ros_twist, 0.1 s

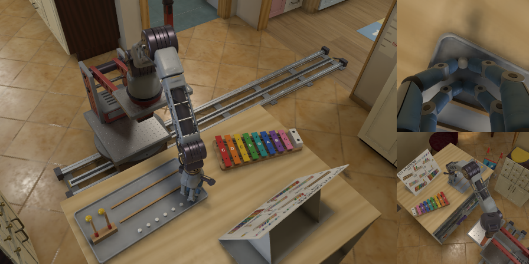R 901 -121 21, 1 0 -100, 49 -87 1, 11, tips 18 -13 146, 18 14 146, -18 7 147, -18 -7 147. Base. Camera 1509 -539 1204, -54 39 -75, 56 83 2

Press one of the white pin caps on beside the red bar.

twist: {linear: {x: 0.000, y: 0.000, z: 0.000}, angular: {x: 0.00, y: 0.00, z: 0.00}}
gripper: {position: 0.000}
thumb: {thumb_x: 0.000, thumb_y: 0.075, thumb_z: -0.041}
index: {index_x: 0.000, index_y: -0.105, index_z: -0.072}
middle: {middle_x: 0.000, middle_y: -0.102, middle_z: -0.081}
ring: {ring_x: 0.000, ring_y: 0.106, ring_z: -0.081}
cmd_vel: {linear: {x: 0.000, y: 0.000}, angular: {z: 0.00}}
